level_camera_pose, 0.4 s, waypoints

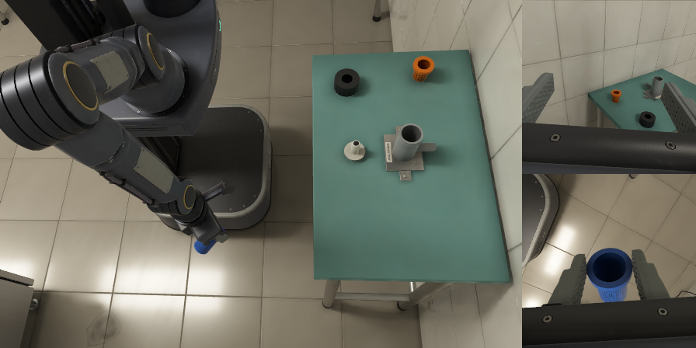R -200 921 275, 17 99 1, 51 -8 -85, 45. L -52 540 945, 79 7 -61, -61 4 -79, 110. Base. Camera 1721, -10 91 40, 99 11 0
R450730319517599501551492415045 L487635486579507439439504421110 B500500500

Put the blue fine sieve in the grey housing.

R458692320541590516549494413041
